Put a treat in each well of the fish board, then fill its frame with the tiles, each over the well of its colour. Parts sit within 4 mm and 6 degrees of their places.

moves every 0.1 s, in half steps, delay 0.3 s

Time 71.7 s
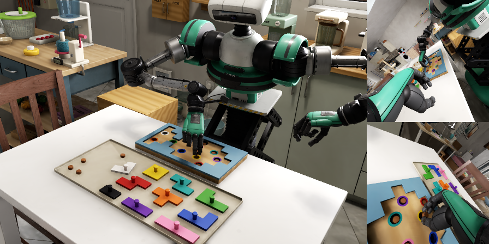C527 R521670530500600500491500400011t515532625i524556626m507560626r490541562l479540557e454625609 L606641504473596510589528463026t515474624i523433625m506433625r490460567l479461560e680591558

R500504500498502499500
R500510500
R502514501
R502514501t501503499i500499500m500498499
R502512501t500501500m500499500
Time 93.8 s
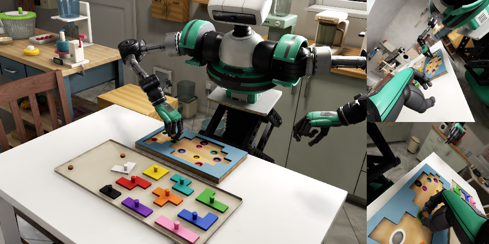C527 R498670557500600500582500442012t515532624i523558625m506559625r490541563l478539557e446615647 L606641504473596510589528463026t515474624i523433625m506433625r490460567l479461560e680592558

R500506500t500499500i500501500m500501500l500500501
R500502500t500498500m500502500l500500501
Rt500498500i500502500m500502500
Rt500497500i500503500m500503500
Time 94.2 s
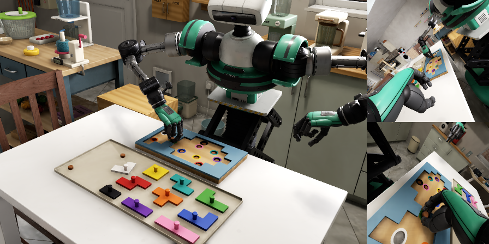C527 R498673557500600500582500442012t515532624i524559626m506559625r490541563l478539557e446616647 L606641504473596510589528463026t515474624i523433625m506433625r490460567l479461560e680592558

Rt500499500i500505500m500504500r500500501
Rr500500502l501500501
Rt500501500i500502500
R502498501r500500502l501500501
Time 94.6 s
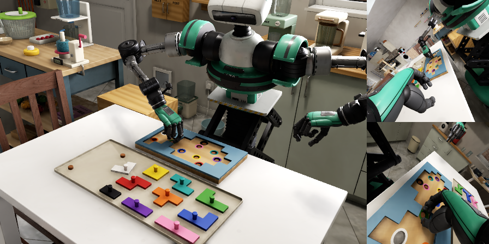C527 R497673557500600500582500442017t515529624i524561626m506562626r490541563l478539558e446616647 L606641504473596510589528463026t515474624i523433625m506433625r490460567l479461560e680592558

R502488501r500499501l500500501
R497476498t500498500i500502500m500502500r500499501
R480468490500504500500t500497500i500503500m500503500
R459470479500508500500
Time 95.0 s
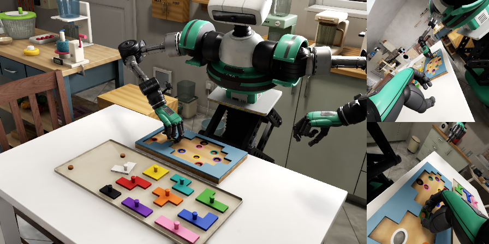C527 R498673557500600500582500442021t515529624i524564626m506565626r490541565l479539559e446616647 L606641504473596510589528463026t515474624i523433625m506433625r490460567l479461560e680592558

R434474465500520500500
R417480456500530500500
R405486451500536500500e497488493
R404490450500538500500
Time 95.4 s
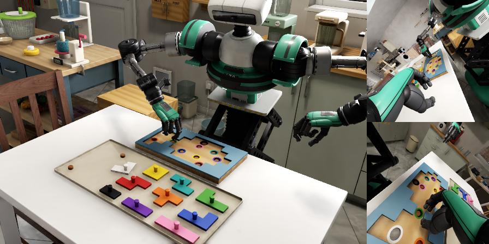C527 R494668555501600500580499440026t515527624i524567626m506567626r490540566l479539559e446614647 L606641504473596510589528463026t515474624i523433625m506433625r490460567l479461560e680592558

R403492447499538502500
R405494448499538502500
R404496450499538502500
R404498450500540500500
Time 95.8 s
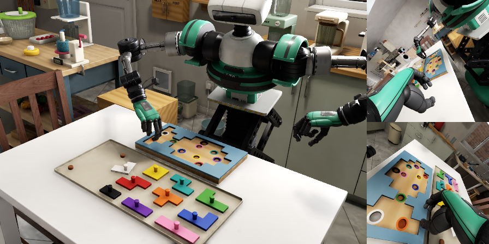C527 R473664544501600500561499421026t515526624i524567626m506568626r490540566l479539559e445613645 L606641504473596509589528463026t515474624i523433625m506433625r490460567l479461560e680592558

R402500449499540502500
R403500447499538502500
R405502448499538502500e500498455
R405506448501538503500
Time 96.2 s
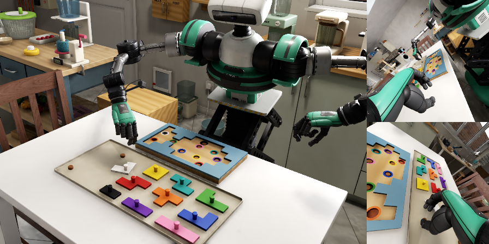C527 R456664535501600500541499409026t515526624i524567626m506568626r490540566l479539559e445614640 L606641504473596510589528463026t515474624i523433625m506433625r490460567l479461560e680592558

R404508450501538503500
R405510448499538502500
R406514450499538502500
R411518453499534502500
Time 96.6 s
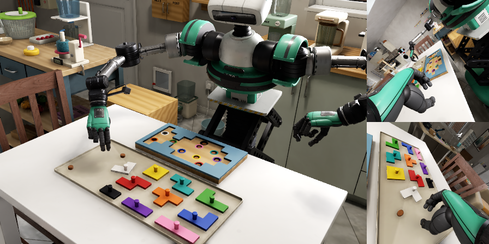C527 R436664525501600500515500401026t515526624i524567626m506568626r490540566l479539559e445614631 L605641504473596509589528463026t515474624i523433625m506433625r490460567l479461560e680592558

R431520463499522502500
R452522474500510504500
R475520487500504504500
R492514495
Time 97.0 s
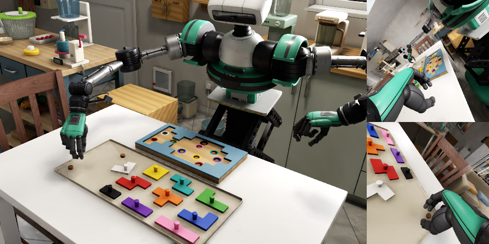C527 R417667515502600500489500401026t515526624i524567626m506568626r490540566l479539559e448615617 L605641504473596509589528463026t515474624i523433625m506433625r490460567l479461560e680592558

R498508499
hold
hold
hold
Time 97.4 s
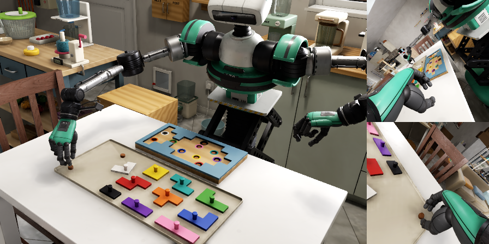C527 R410671511501600500484500401026t515526624i524567626m506568626r490540566l479539559e451616610 L606641504473596510589528463026t515474624i523433625m506433625r490460567l479461560e680592558

hold
R502506501
R502516501498500499500t500504500i500496500m500497500
R502522501t500506500i500494500m500494500
R502524501t500506500i500494500
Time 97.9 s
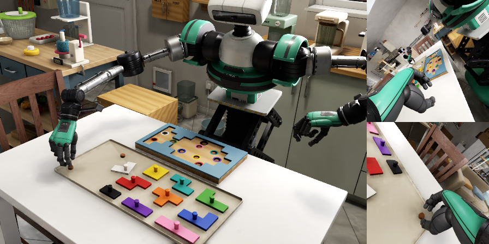C527 R410672511500600500484500401026t515526624i524567626m506568626r490540566l479539559e451617610 L606641504473596510589528463026t515474624i523433625m506433625r490460567l479461560e680592558

R500518500t500505500i500494500m500494500
R500512500t500504500i500494500m500494500
Rt500499500i500494500m500499500
Ri500494499m500500499
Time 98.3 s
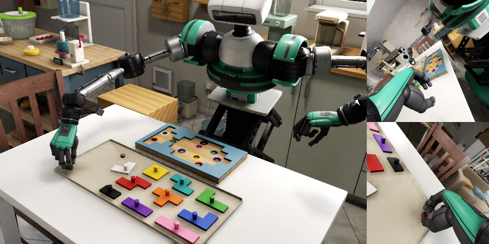C527 R411676511501600499484499401015t515532624i524561626m506562626r490540566l479539559e451618610 L605641504473596510589528463026t515474624i523433625m506433625r490460567l479461560e680592558

Rt500503499m500498499
Rt501506499i500499499m500496499r500500499l500500499
Rr500500498l500500498
hold
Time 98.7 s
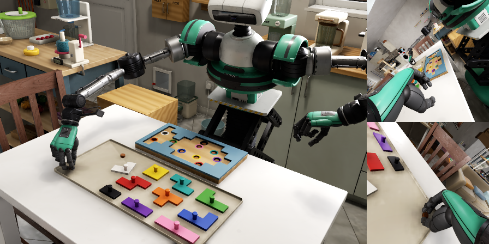C527 R411677511501600499484499401012t515531625i524555626m507560625r490540566l479539559e452619609 L606641504473596510589528463026t515474624i523433625m506433625r490460567l479461560e680592558

Rr500501498
R500502500
R500500500
R500488500
R503474502500498500500e492484509
R517458514500486500500
R537448528500472500500
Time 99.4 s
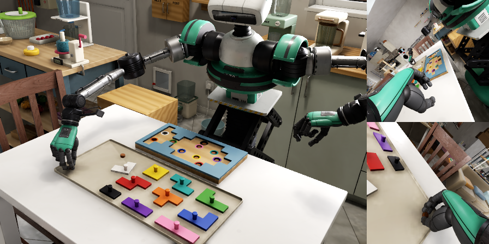C527 R411677511501600499484499401010t515532625i524555625m507559626r490541563l478539557e452619609 L606641504473596510589528463026t515474624i523433625m506433625r490460567l479461560e680592558

R555454540500452500500
R567466548500438500500
R572476551501430498500
R573480554501428498500
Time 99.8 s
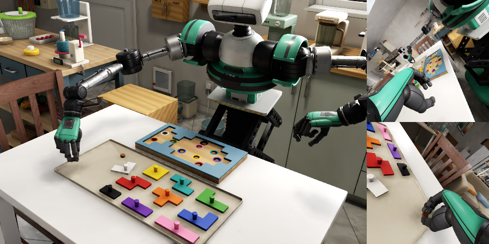C527 R415668515500600499497499400010t515532625i524556625m507559626r490541563l478539557e449616614 L606641504473596510589528463026t515474624i523433625m506433625r490460567l479461560e680592558

R575486553501428498500
R574490555501428498500e495498518
R575494553501426498500e497496512
R573494554501426498500
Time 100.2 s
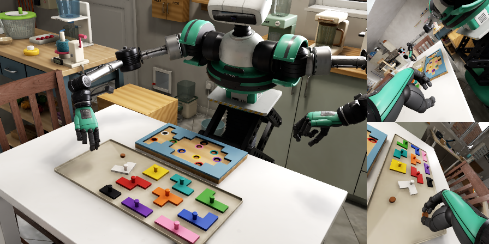C527 R432664527500600499549499413010t515532625i524556625m507559626r490541563l478539557e447617625 L605641504473596510589528463026t515474624i523433625m506433625r490460567l479461560e680592558

R575496553501428498500
R575498553501428498500
R575500553501428498500
R575502553502428497500
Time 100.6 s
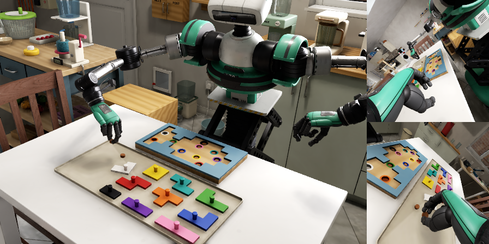C527 R445663536500600499582500443010t515532625i524556625m507559626r490541563l478539557e446616627 L605641504473596510589528463026t515474624i523433625m506433625r490460567l479461560e680592558

R574506555501428498500e501502498
R574508555501428498500e500502496
R575512553501428498500e503506492
R574516552501434498500e504510493
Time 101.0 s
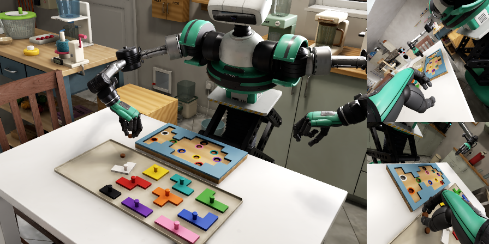C527 R462663548500600499600500496010t515532625i524556625m507559626r490541563l478539557e446618628 L605641504473596510589528463026t515474624i523433625m506433625r490460567l479461560e680592558

R560520543501454498500
R543522533501476498500
R524522518
R510516506
